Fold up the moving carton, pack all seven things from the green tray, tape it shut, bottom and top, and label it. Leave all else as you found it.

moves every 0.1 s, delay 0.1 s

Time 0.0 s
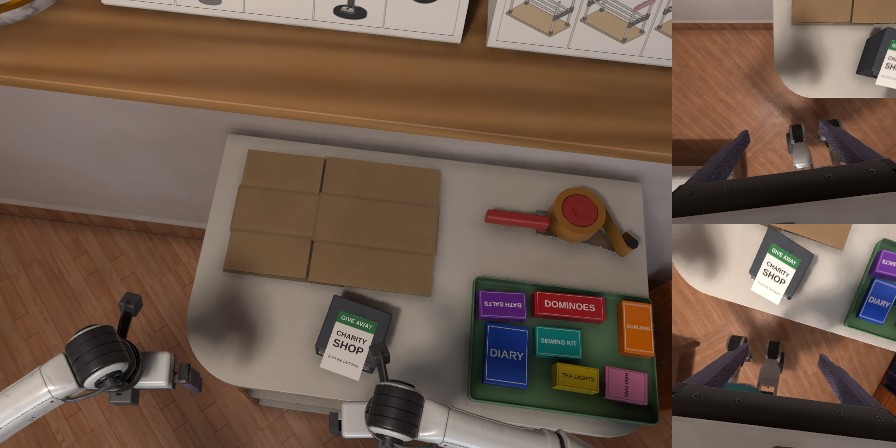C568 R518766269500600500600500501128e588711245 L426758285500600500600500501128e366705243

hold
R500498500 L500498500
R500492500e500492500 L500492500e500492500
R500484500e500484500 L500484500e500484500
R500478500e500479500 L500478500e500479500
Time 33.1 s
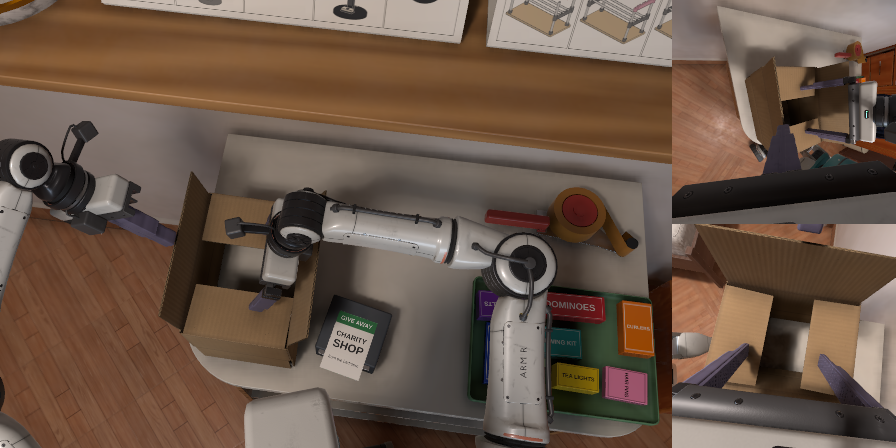C568 R467760335469595503511500599128e561700317 L433734340551586495585449491000e384696272

hold
L502504502500500498500
L506508503500500497500
L515507501500500503500
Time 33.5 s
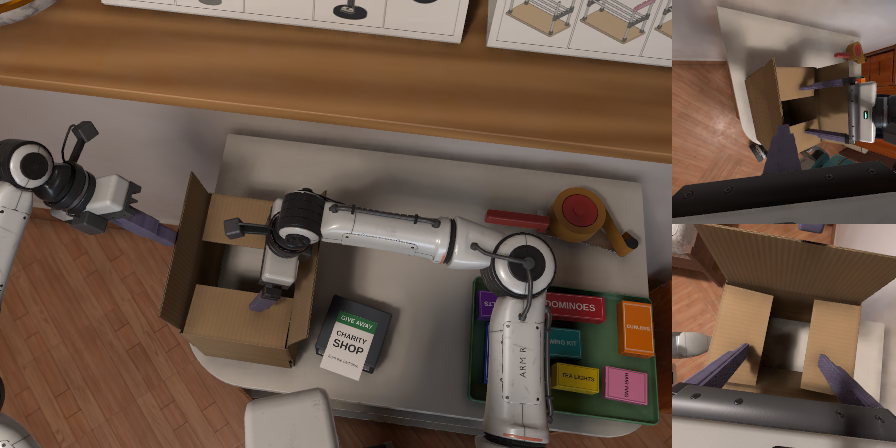C568 R467760335469595504511500599128e561700317 L433735340552585495585448491000e384696272

L523504498500500509500
L529507497500497508500
L530511497500494503500
L528515497500492501500e498499497
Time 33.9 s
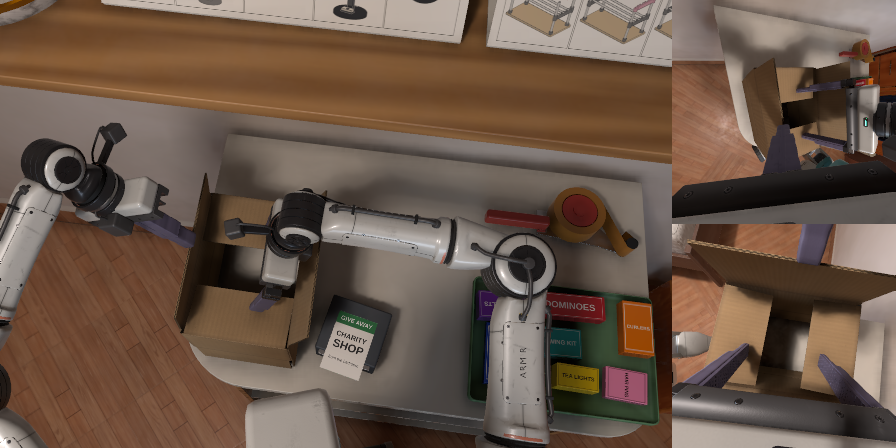C568 R467760335469595504511500599128e561700317 L442736340546589496589454492000e386695274

L526518498499490500500e498500498
L524522498499490500500e497503498
L521525498500491498500e495507498
L514526499500494491500e487518494
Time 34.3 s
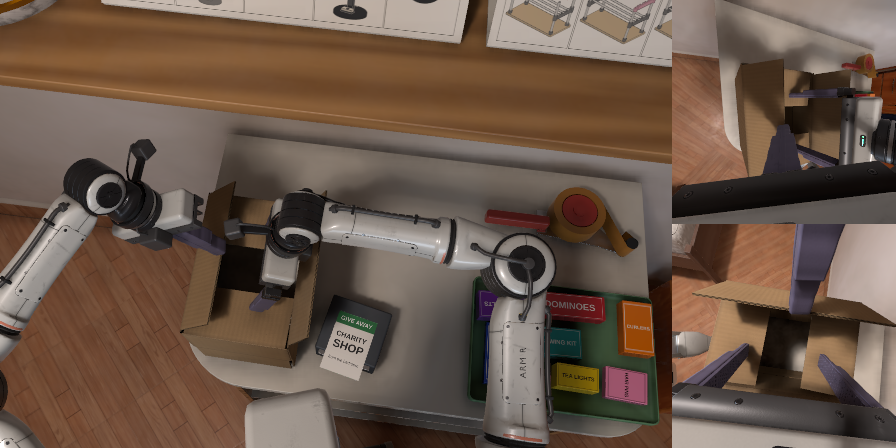C568 R467760335470595504511500599128e561700317 L453742338545589502589455504000e385695273

R501497500500500501500 L507526500501497483500e479530489
R506476500500500504500 L502524500502499479500
R515452499500500507500e527484492 L498522500502500478500
R528440497501500514500e550488486 L496518500502500478500
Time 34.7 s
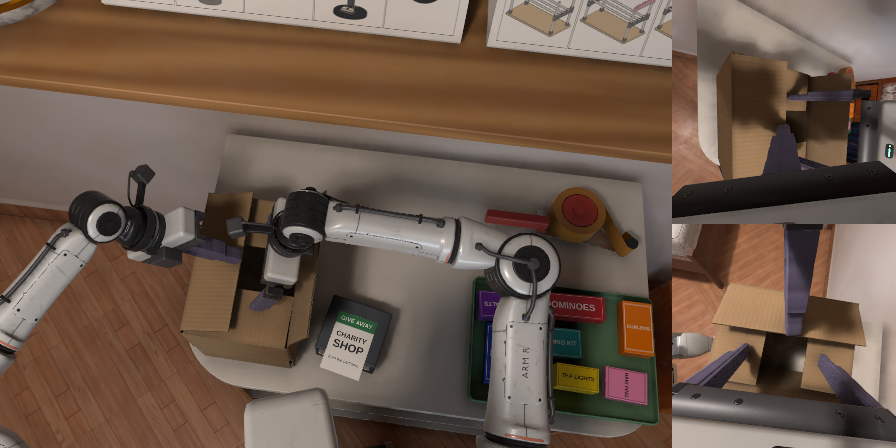C568 R468756335467594504511500599128e564699316 L458752338563577507577437508000e377705269

R541443495502500518500e568500480 L495515500502500480500
R553463494501500513500e567508476 L496512500502500482500
R556485494500499505500e555511475 L497509500501500484500
R540512495e538514481 L496509501500500488500
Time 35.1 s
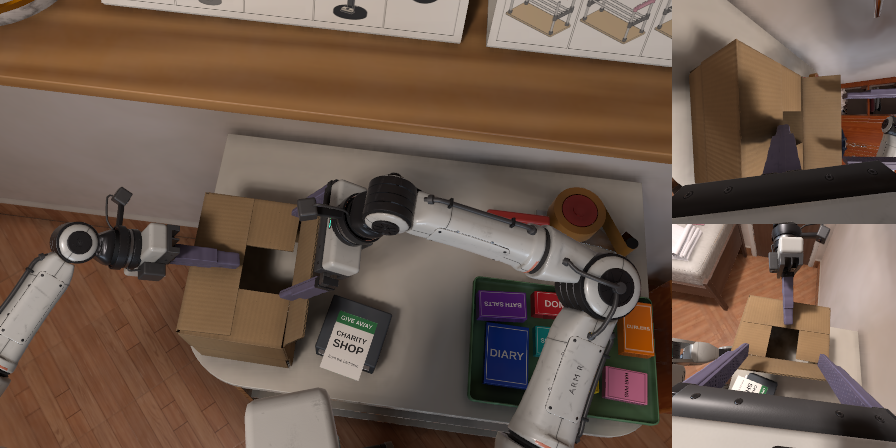C568 R485734333448585506511499599128e589697308 L457757338584554509553416505000e372720262

R519528498499500500500 L496510501500500492500
R498520501 L496510501500500496500
R483503503
R469495504
